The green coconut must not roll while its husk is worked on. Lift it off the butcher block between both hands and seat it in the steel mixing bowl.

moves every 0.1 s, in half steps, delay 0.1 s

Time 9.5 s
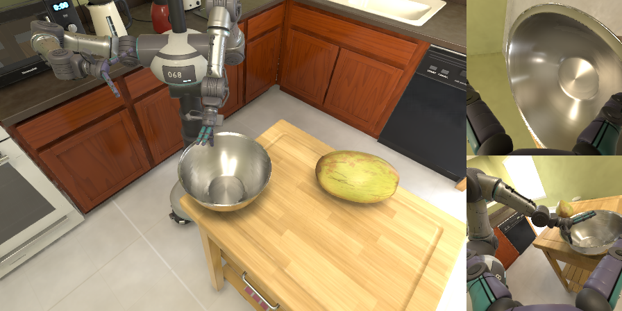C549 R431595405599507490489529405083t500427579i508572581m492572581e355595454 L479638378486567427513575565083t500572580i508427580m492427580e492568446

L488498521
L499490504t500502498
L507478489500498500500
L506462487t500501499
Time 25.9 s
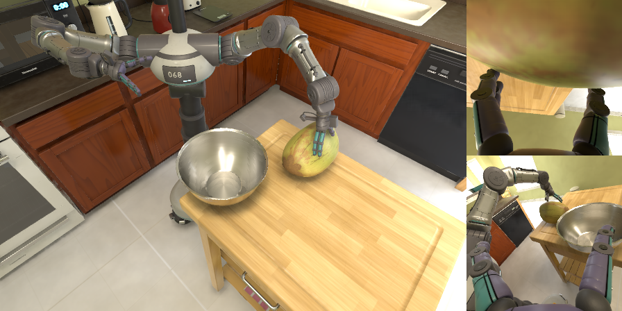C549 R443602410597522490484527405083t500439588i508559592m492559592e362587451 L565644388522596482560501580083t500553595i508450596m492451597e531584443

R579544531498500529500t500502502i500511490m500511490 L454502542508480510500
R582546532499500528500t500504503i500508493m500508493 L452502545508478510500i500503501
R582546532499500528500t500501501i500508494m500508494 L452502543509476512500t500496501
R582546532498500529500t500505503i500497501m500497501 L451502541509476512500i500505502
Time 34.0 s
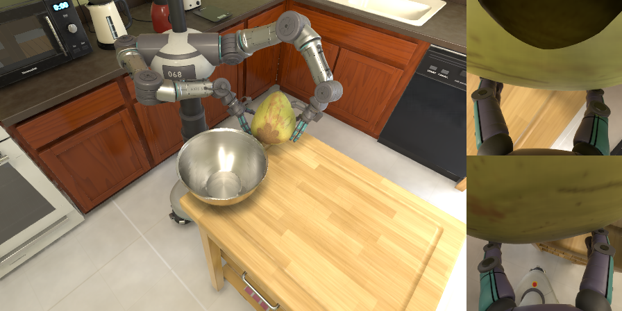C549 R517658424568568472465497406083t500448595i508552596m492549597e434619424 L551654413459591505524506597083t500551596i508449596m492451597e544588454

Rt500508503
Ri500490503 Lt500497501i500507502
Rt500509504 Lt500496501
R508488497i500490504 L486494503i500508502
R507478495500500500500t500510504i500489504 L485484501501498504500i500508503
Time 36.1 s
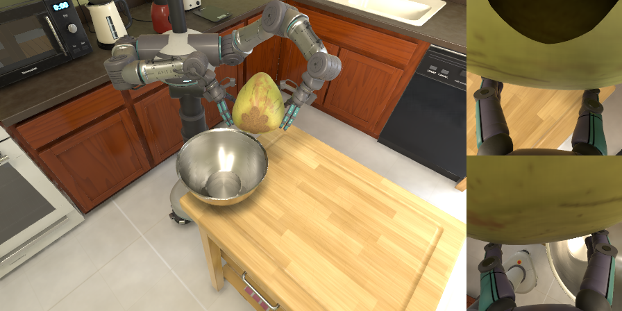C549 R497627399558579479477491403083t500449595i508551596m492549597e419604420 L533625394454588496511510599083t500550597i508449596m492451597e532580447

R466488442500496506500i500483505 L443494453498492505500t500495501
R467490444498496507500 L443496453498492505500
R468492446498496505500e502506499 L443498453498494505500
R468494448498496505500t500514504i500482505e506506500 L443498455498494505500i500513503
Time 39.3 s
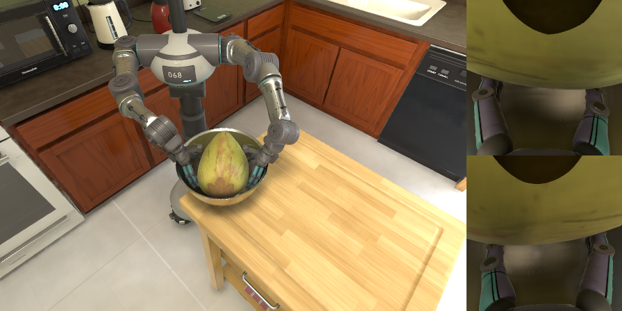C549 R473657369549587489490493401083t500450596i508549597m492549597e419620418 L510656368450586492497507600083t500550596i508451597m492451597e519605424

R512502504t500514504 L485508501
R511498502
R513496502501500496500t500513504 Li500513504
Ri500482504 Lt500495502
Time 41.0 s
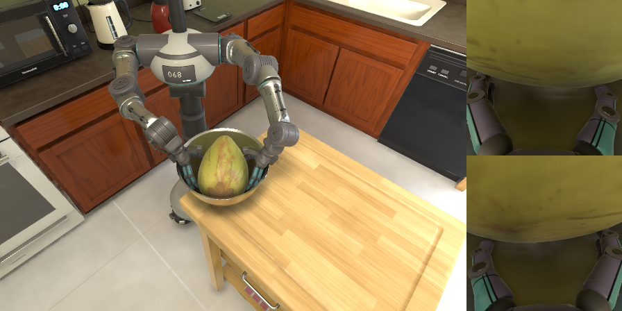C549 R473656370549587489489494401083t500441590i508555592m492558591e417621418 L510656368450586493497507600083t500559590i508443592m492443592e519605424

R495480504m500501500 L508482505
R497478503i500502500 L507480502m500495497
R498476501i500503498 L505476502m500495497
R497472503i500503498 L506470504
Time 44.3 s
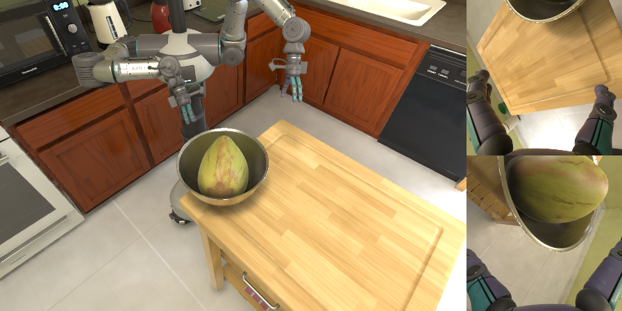C549 R472636396536569438508431428083t500427579i508573580m492573580e402603419 L540613403499583445484554582083t500558591i508442591m492441591e500560463

R527544505467494510500 L523484530486490484500e467500503
R525542506469496509500 L519488523489494487500e477500502
R525540498473496508500 L512492515494496494500e487500500
R525538480479496507500
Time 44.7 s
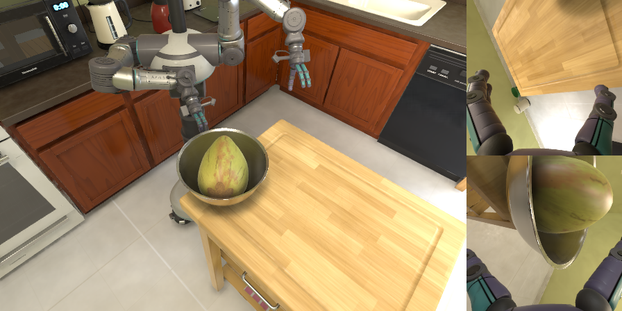C549 R478645397534555424517417447083t500427579i508573580m492573580e412607418 L545610409512577437486564576083t500558591i508442591m492441591e495560464

R521532471489498504500
R517522470
R510512480498500501500
R503504490
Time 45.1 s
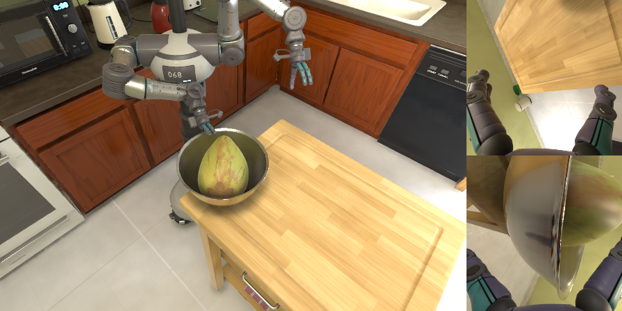C549 R482651391534550420519413454083t500427579i508573580m492573580e416611418 L545610409512577437485564575083t500558591i508442591m492441591e495560464

L500500500499500498500
hold
hold
hold
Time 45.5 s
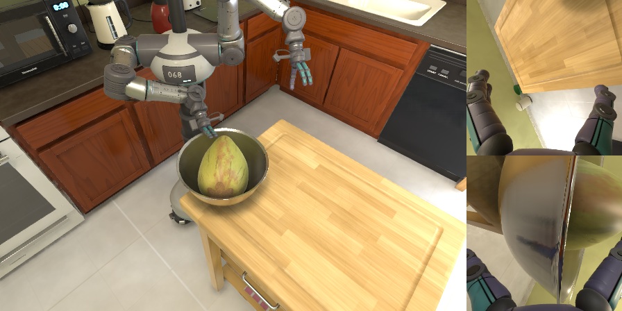C549 R482651390534550420520413454083t500427579i508573580m492573580e416611418 L546610409512576437486564575083t500558591i508442591m492441591e495560464

R503498497
R505498492
R506500487
R505500483
R508500480
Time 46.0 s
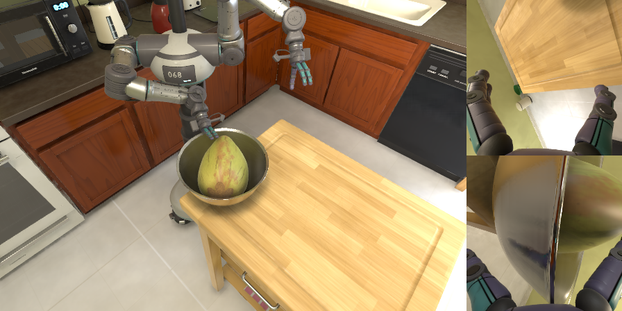C549 R483651388534550420520413454083t500427579i508573580m492573580e417611418 L546610409512576437486564575083t500558591i508442591m492441591e495560464

R510500480
R511500473
R512500468
R514500467
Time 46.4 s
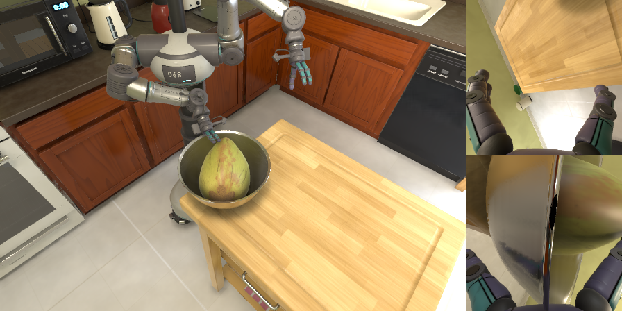C549 R485651384534550420520413455083t500427579i508573580m492573580e418612419 L545610410512576437486564575083t500558591i508442591m492441591e495560464

R514500467
R513500470
R509500473
R509500478
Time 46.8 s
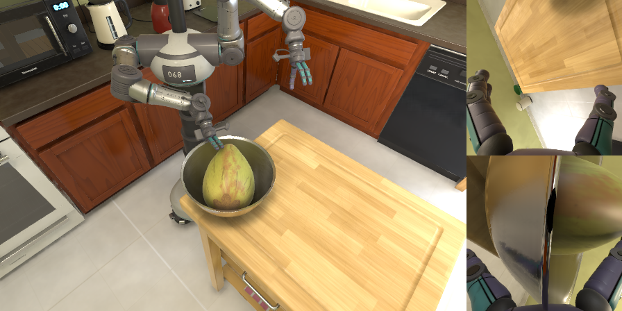C549 R488651378534549420520413455083t500427579i508573580m492573580e421613419 L545610410512576437486564575083t500558591i508442591m492441591e495560464

R507500478
R508502480
R507502485
hold
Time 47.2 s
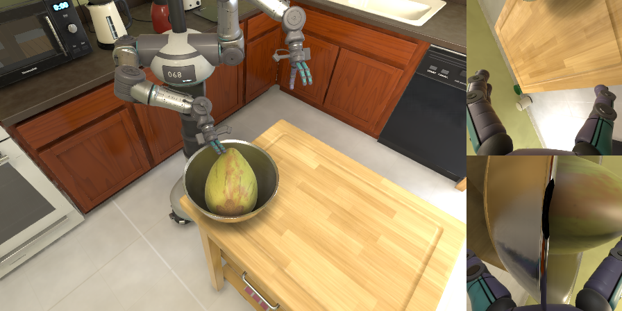C549 R489651374534549420520413455083t500427579i508573580m492573580e423614420 L545610410512576437486564575083t500558591i508442591m492441591e495560464

hold
hold
R495498508
R488494521
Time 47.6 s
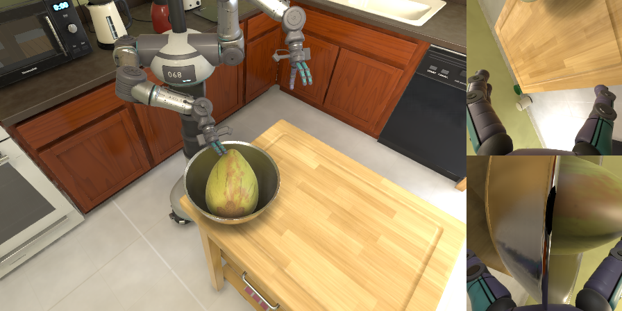C549 R489651374534550420520413454083t500427579i508573580m492573580e422613419 L546610409512576437486564575083t500558591i508442591m492441591e495560464

R485490535
R482484545e475486496
R478474551
R477464553
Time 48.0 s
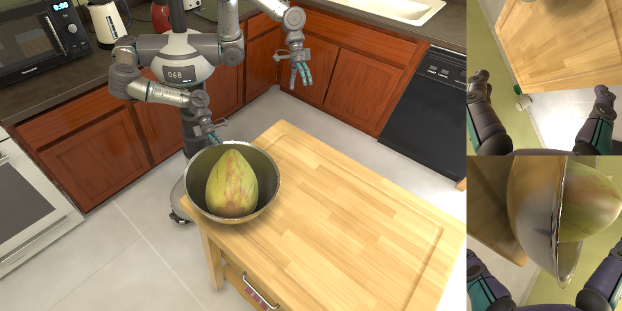C549 R485648383534550420520413454083t500427579i508573580m492573580e417610419 L545610409512576437486564575083t500558591i508442591m492441591e495561464

R478458552
R480458550
R480460545
R483464540
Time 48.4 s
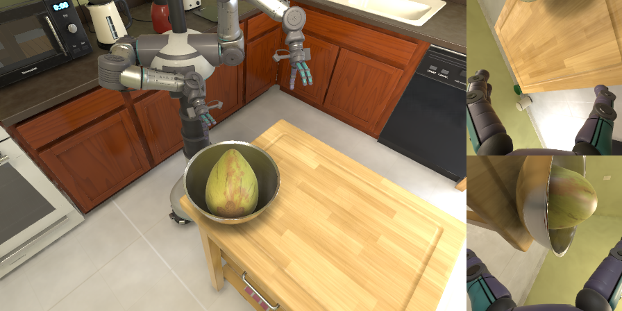C549 R480639394534550420520413454083t500427579i508573580m492573580e413602420 L545610409512576437486564575083t500558591i508442591m492441591e495561464

R486470533
R490478525
R494488513
hold
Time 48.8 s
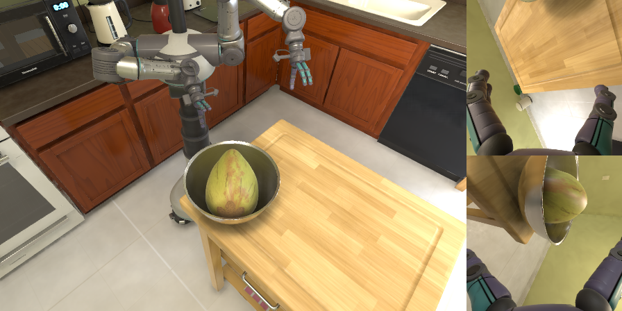C549 R478634400534550420520413454083t500427579i508573580m492573580e412598421 L545610409512576437486564575083t500558591i508442591m492441591e495561464

hold
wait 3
R503500501
hold
R500500500
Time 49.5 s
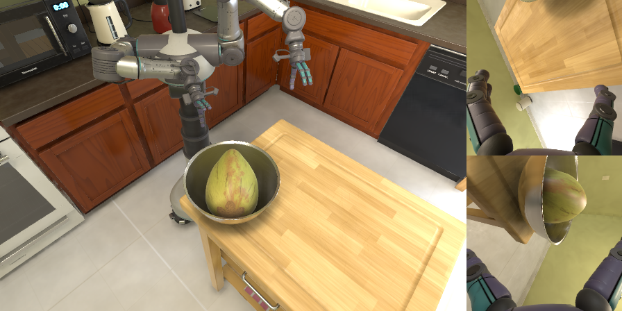C549 R479634400534550420520413454083t500427579i508573580m492573580e412598421 L546610409512576437486564575083t500558591i508442591m492441591e495561464

hold
hold
hold
hold
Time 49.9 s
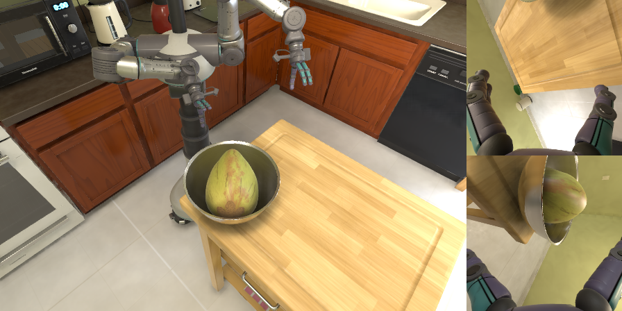C549 R478634400534550420520413454083t500427579i508573580m492573580e412598421 L546610409512576437486564575083t500558591i508442591m492441591e495561464

hold
hold
hold
hold
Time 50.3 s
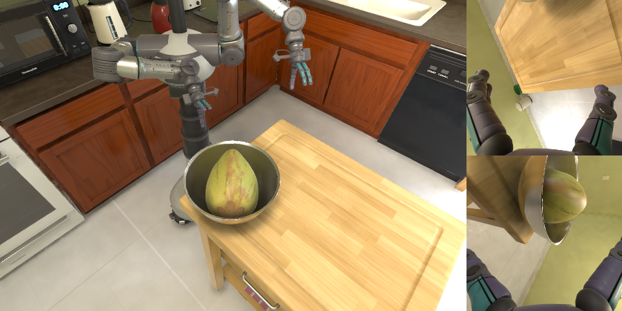C549 R478634400534550420520413454083t500427579i508573580m492573580e412598421 L545610409512576437486564575083t500558591i508442591m492441591e495561464

done
